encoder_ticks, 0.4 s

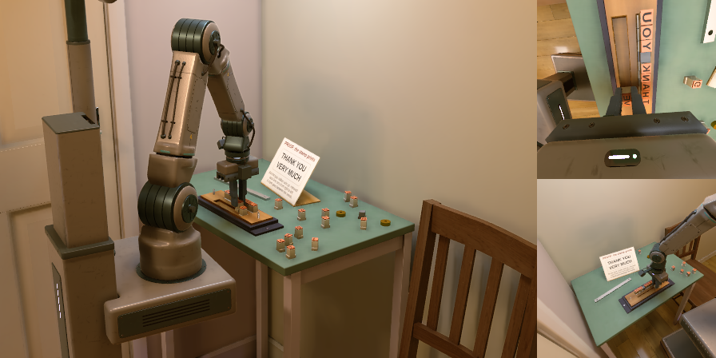R joints -36 17 5 127 -3 36 124, 355 248 56, 0 0 -100, 99 15 0, 15. Torso joints 449. Base. Camera -496 -1549 843, 44 83 -34, 88 -47 0
1642,2246,2104,3489,2019,2458,3455,15,449,0,0,2048

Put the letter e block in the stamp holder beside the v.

1642,2261,2101,3499,2016,2433,3455,12,449,0,0,2048
